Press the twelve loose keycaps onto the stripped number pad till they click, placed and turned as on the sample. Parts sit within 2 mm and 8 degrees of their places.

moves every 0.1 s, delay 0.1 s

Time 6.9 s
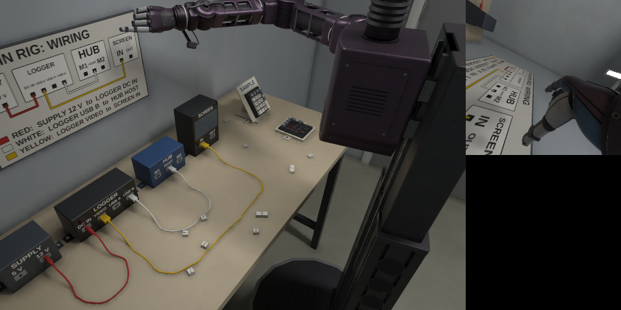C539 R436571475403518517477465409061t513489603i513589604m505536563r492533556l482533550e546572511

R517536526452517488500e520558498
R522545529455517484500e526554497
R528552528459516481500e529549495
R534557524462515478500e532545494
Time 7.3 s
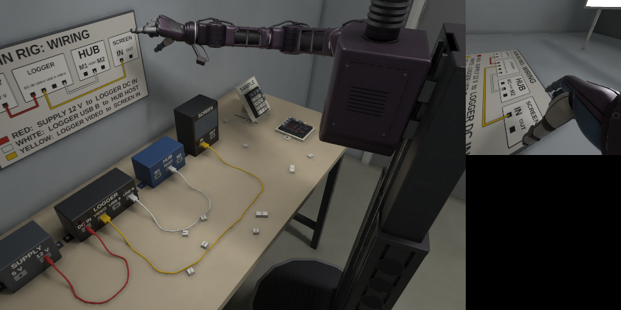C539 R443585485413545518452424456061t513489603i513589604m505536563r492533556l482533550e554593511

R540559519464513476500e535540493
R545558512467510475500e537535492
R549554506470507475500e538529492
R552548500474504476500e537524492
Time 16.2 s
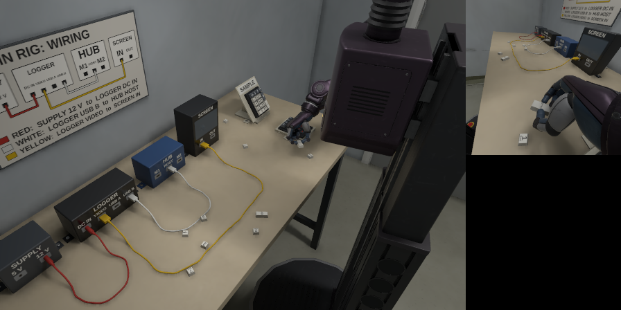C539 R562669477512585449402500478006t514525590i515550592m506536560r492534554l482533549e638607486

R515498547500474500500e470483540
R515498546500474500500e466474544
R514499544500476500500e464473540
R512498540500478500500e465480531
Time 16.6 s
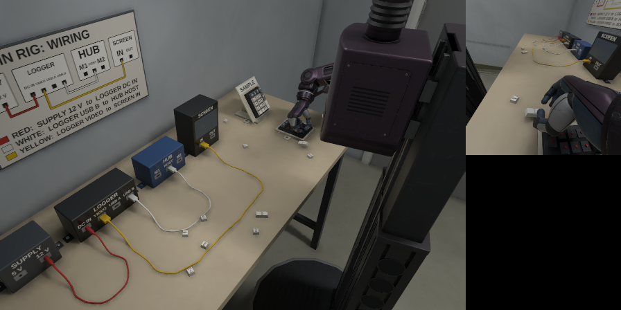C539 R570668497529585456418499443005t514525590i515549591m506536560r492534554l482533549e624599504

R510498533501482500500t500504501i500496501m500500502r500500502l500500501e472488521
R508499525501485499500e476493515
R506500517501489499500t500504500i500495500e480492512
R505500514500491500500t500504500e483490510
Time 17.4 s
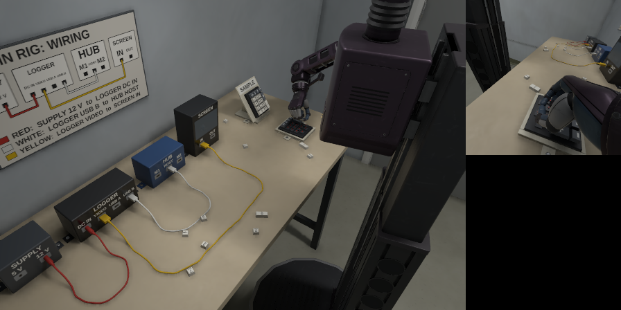C539 R574668512540585466436499423000t514532591i516543592m506536562r492534556l482533550e610592514

R500499499t500501499i500499499
R498498493502502502500t500498499i500500499
R495498484505505505500t500493501i499507500
R492497473508508508500t500488500i498514500
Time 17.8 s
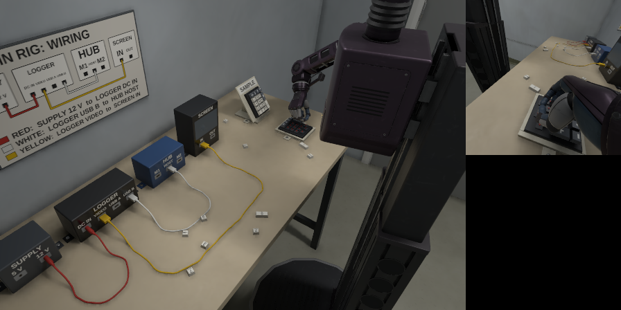C539 R574668511538586467435500424000t514532591i516544592m506536562r492534556l482533550e610590514

R490496467509510510500t500488500i498515500
R489497463510511511500t500492499
R489499462511511510500
R492503468511510508500i500501500
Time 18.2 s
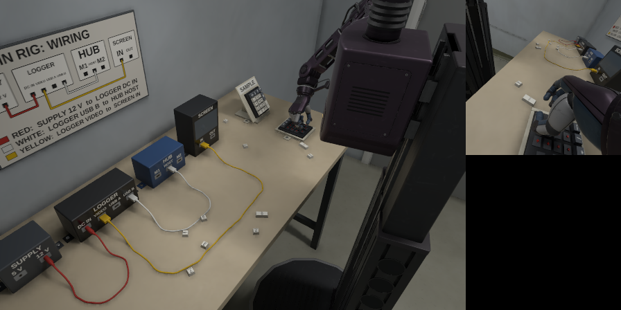C539 R569668497521595475425500434015t514520591i514559592m506536562r492534556l482533550e607570518

R496507477507507505500
R499512486504504503500
R501516492
R502520494
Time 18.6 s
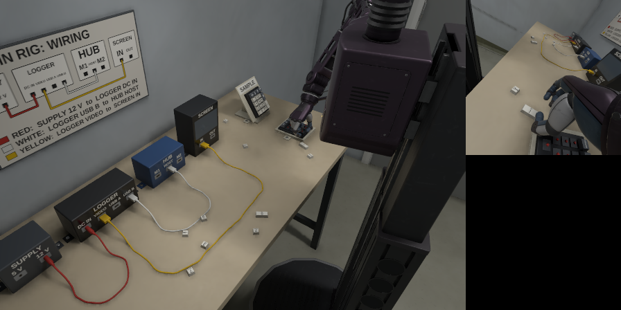C539 R569672491515597481420501439016t514520591i514559592m506536562r492534556l482533550e608571517

R503523494
R502522495
R502519495
R501512497
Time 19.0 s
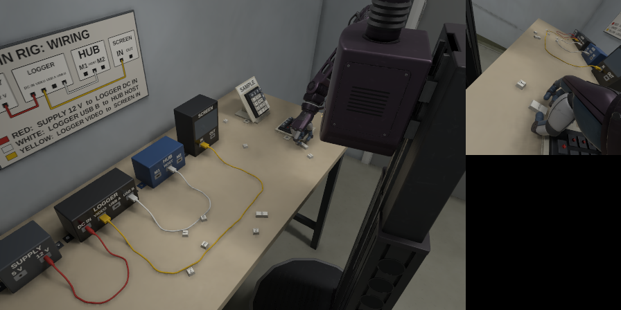C539 R570680489515597481420500440016t514520591i514559592m506536562r492534556l482533550e613581515

R500506498
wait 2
Rt500501500i500499500
Rt501505500i501495500
hold
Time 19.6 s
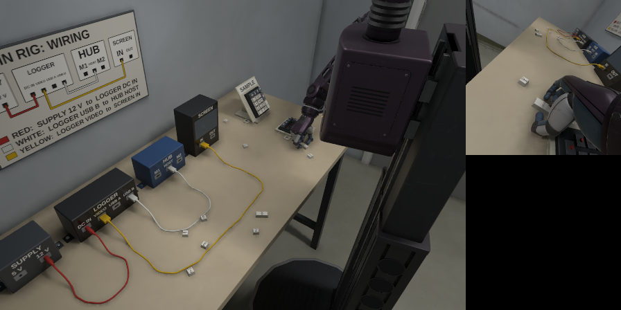C539 R570682489515597481420500440015t514520591i514559592m506536562r492534556l482533550e614583514

Ri500495500
Rt500502500i500495500
Ri501495500
Rt500497500i501495500
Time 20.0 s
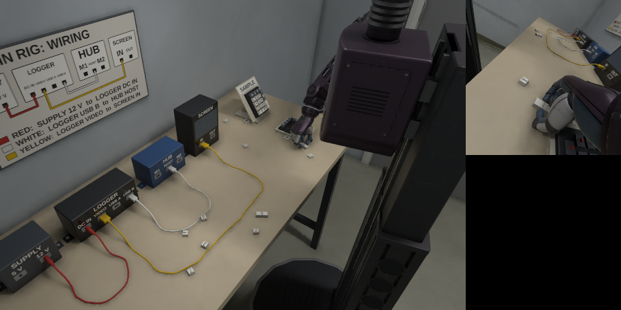C539 R570682489515597481420500440007t515525591i515552592m506536562r492534556l482533550e614583514

Ri501495500
Ri500495500
Ri500495500
Rt500501499i500499499
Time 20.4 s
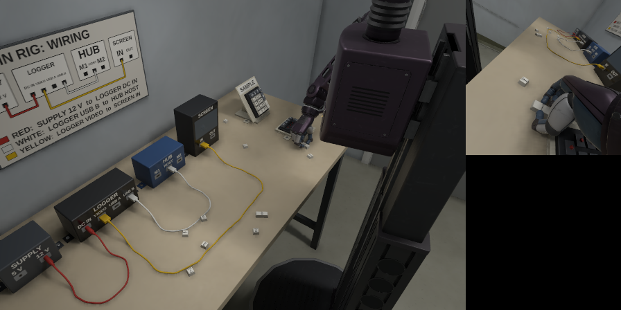C539 R570682489515597481420500440008t515521591i516547592m506536562r492534556l482533550e614583514

Rm500500499r500500499
Rl501500499
Rr500500498
Rm500500499
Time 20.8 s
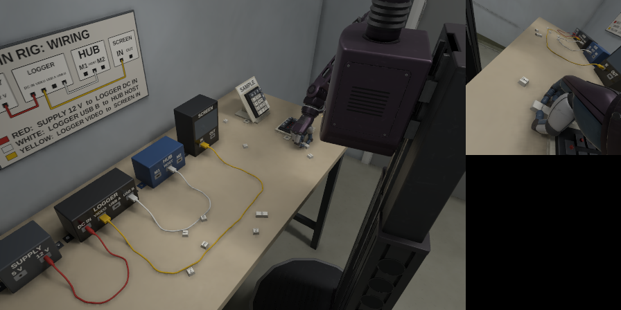C539 R570682489515597481420500439007t515522590i515548592m506536561r492534555l482533549e614583514

hold
hold
R499490500
R499480500
R500472504500499500500
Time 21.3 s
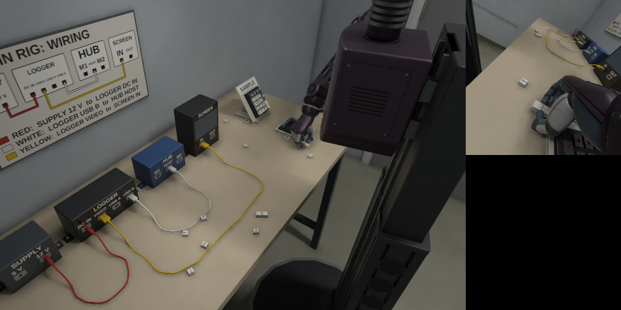C539 R570678489515597481420500440007t515522590i515548592m506536561r492533554l482533549e612578516

R501472509500497500500
R504477523500493500500
R507484537500489500500e497487500
R509490546499486500500
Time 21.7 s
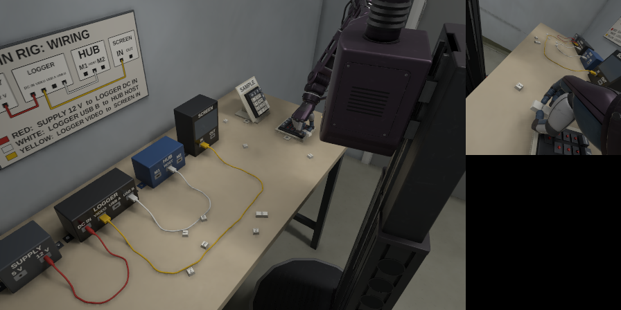C539 R571669497516597483426500433007t515522590i515548592m506536561r492533554l482533549e607567518

R510495546499486500500
R508501538500488500500
R505505528501492500500
R503510516501495499500
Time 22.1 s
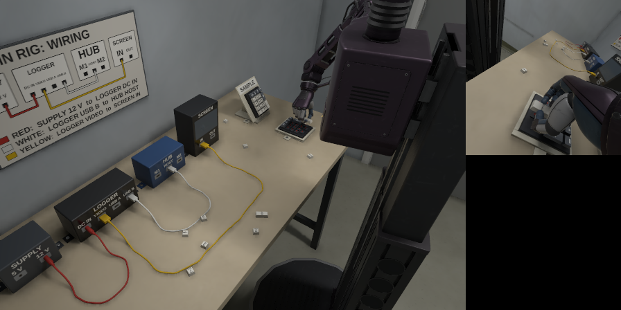C539 R574669511518597484436499423007t515522590i515547592m506536561r492533554l482533549e609571517

R502513508500497499500
hold
R500504500
hold
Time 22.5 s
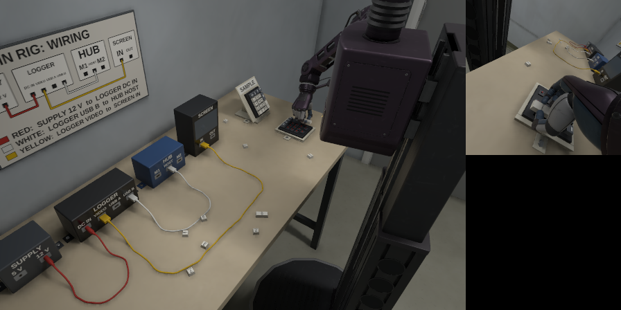C539 R575673515519597485439499421007t515522590i515548592m506536561r492533554l482533549e611579516

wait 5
R500499499
hold
hold
hold
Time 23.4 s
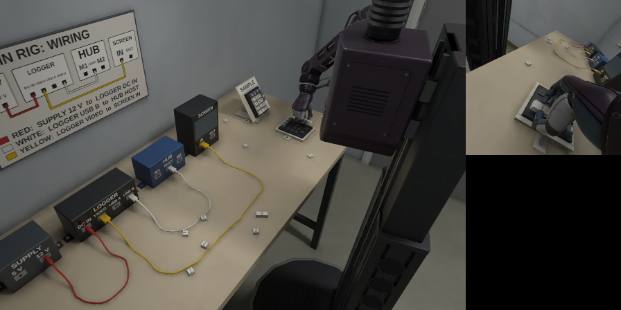C539 R575673515519597485439500421007t515522590i515548592m506536561r492533554l482533549e611579516

R499502499500502500500
R498505499500503500500
R498506499500503500500
R498506499
R499505499501501500500
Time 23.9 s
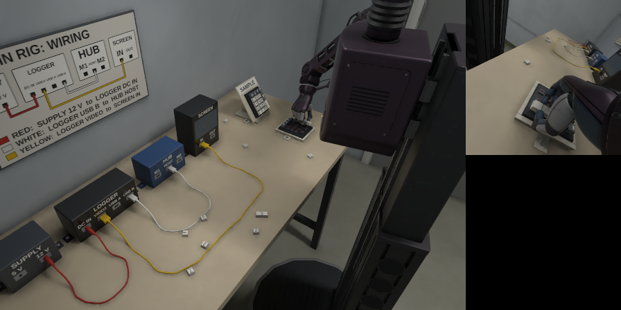C539 R575674515519597484437499422007t515522590i515548592m506536561r492533554l482533549e611581516

R499504499
R500503499
Rt499501500
Rt500501500i500499500
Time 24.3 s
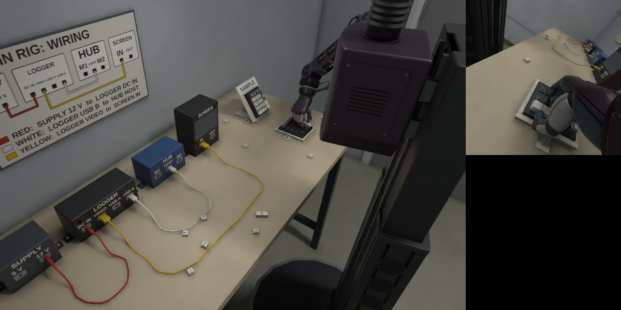C539 R575676515518597485436500423007t515522590i515548592m506536561r492533554l482533549e612583515

Rt500499500i500501500
Rt500496500i500503500
Rt499494500i499506500
Ri498511500m500500501r500500501l500500501
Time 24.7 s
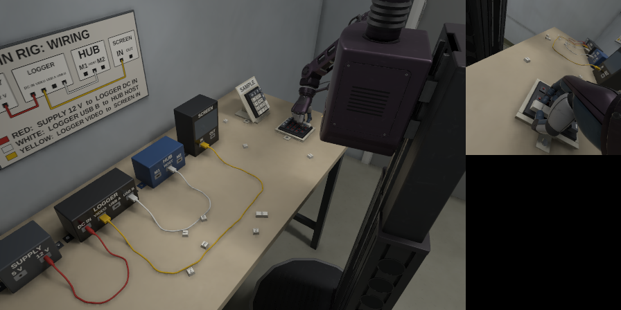C539 R575676515518597485436500423011t515520590i515549592m506536561r492533554l482533549e612583515

Rt499500500i499509500
Rt500503500r500500501
R499498499m500500501
R499493499t500501500r500500501
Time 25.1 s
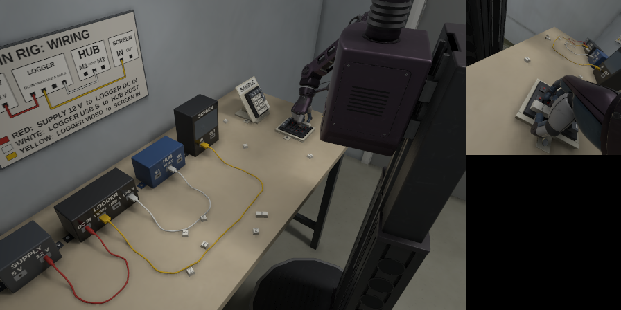C539 R575676515518597485436500423017t514518590i514559592m506536561r492533555l482533550e612583515

R500488499
R502488501502500498500
R504492504504500496500
R505496506505500495500
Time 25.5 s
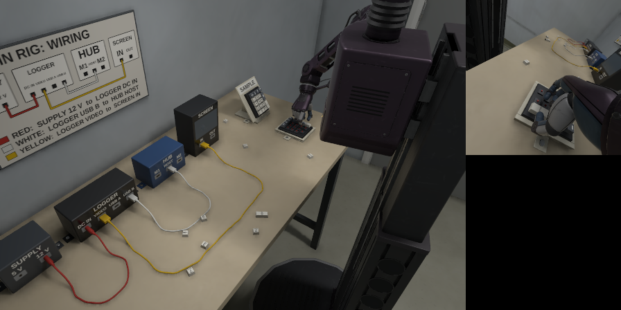C539 R576673515520597486436502423016t514520590i514560592m506536562r492533556l482533550e610577516

R505498506506500495500
R505499505506500496500
R504499504505500496500
hold
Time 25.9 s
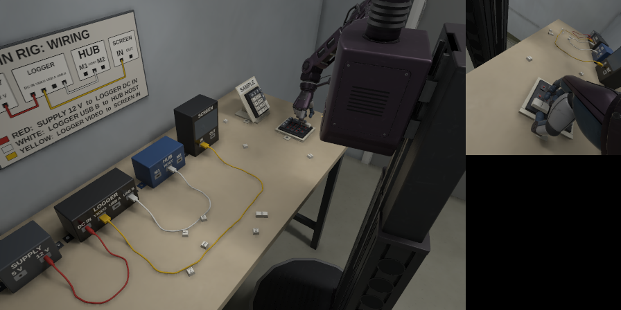C539 R578672518525597493437511423016t514519590i514560592m506536562r492533556l482533550e610574517

hold
hold
R501502501
R503506503
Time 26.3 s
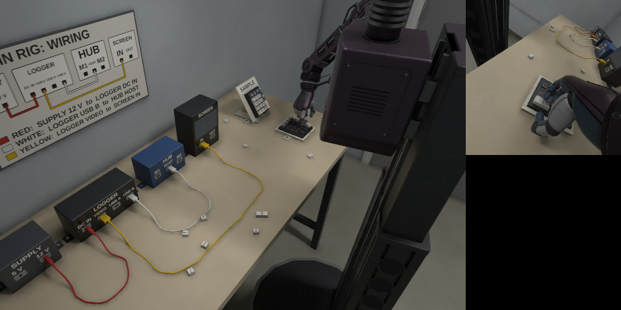C539 R578672519527596495437514424016t514519590i514560592m506536562r492533556l482533550e609573517

R503508503
R503509501
R503509499
R504510499i499500501
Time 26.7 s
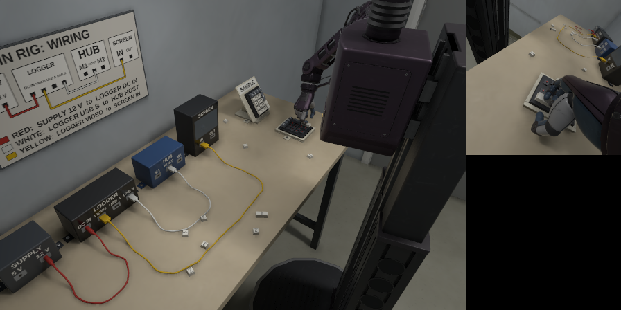C539 R579674520527596495437513424016t514519590i515559591m506536562r492533556l482533550e610577516

R504509500
Ri499502504
R504508501
Ri498503506
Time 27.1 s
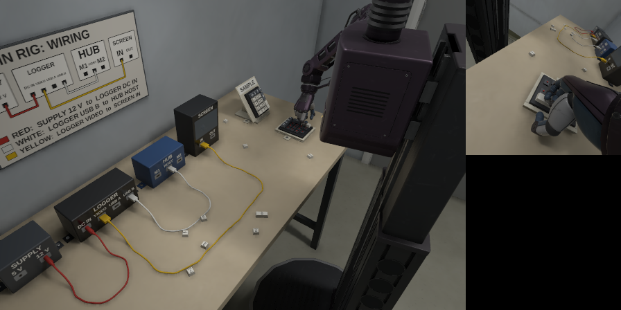C539 R579675519526596494437512424015t514519590i515558588m506536562r492533556l482533550e611579516

hold
R504503501498500498500i498504507
R504494501492501496500
R495487498487504495500i498504506
R479481491484508495500
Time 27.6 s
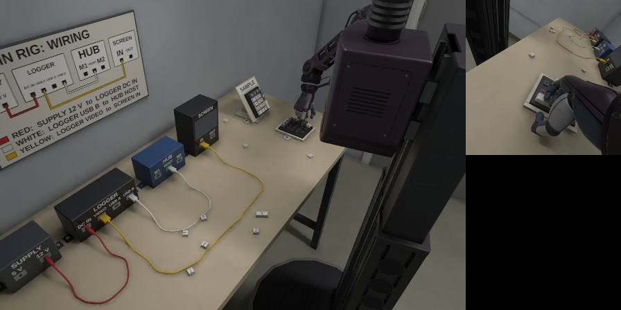C539 R580673520528595487436508423016t514519590i513561594m506536562r492533556l482533550e611581516

R462482485486511496500i500499499
R453490481491514496500i501498496
R448498481495515497500i501498496
R447501481497516498500
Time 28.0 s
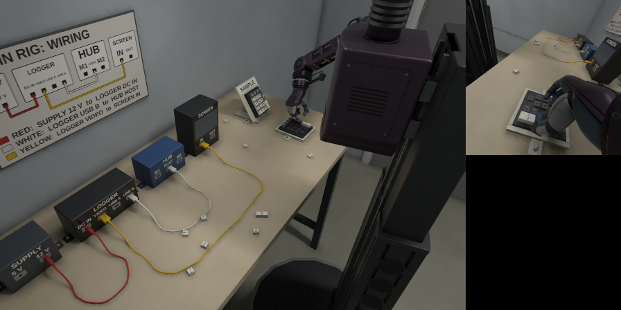C539 R568668515529590469427501432017t514519590i514560594m506536562r492533556l482533550e610587515

R447501481497516498500
R447501480497516498500
R447501480496516499500
R446501480496516499500
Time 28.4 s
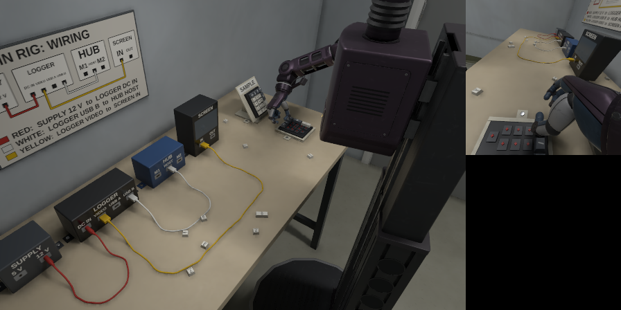C539 R545668506525588458413501450016t514519590i514560591m506536562r492533556l482533550e604600513

R447501480497516499500
R448501480497516499500
R455503481497514499500
R464507482498511500500
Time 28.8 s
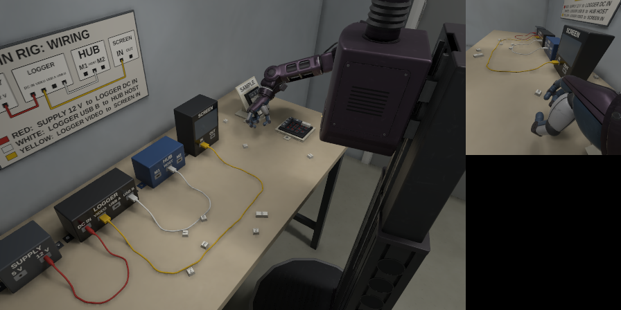C539 R524669498517585450405500469016t514519590i514560591m506536562r492533556l482533550e595608510

R477511484499507500500
R489514486499504500500
R497512489500502500500
hold
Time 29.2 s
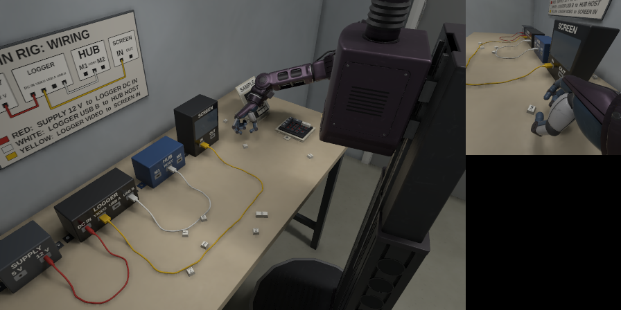C539 R516672493513584447403500477016t514519590i514560591m506536562r492533556l482533550e592612508

hold
R500500499
hold
R500501498
R499509494500497501500
